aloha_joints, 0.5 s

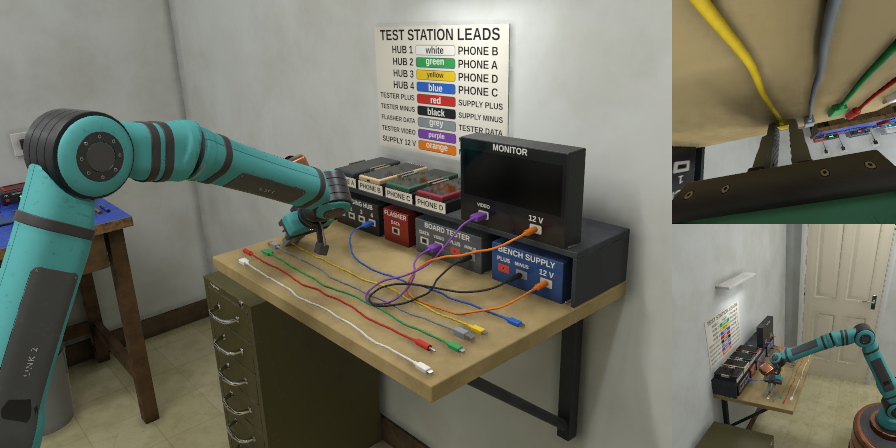R joints -9 24 92 56 65 -104, 859 297 16, 4 76 -64, -100 6 1, 15. Camera 67 -878 535, 59 74 -33, 77 -64 -7
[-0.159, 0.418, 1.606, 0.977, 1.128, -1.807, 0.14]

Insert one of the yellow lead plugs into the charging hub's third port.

[-0.174, 0.314, 1.667, 0.990, 0.906, -1.582, 0.00]
